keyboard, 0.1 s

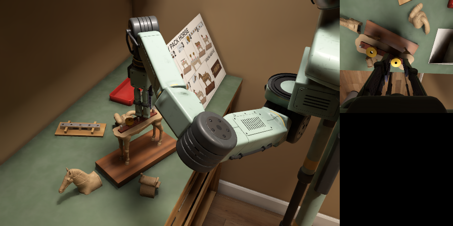R -57 601 822, 0 100 0, 37 0 93, 32. Base. Camera 792, 1 60 80, 100 -2 0

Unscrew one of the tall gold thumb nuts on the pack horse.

> d1 f1 e6 x16
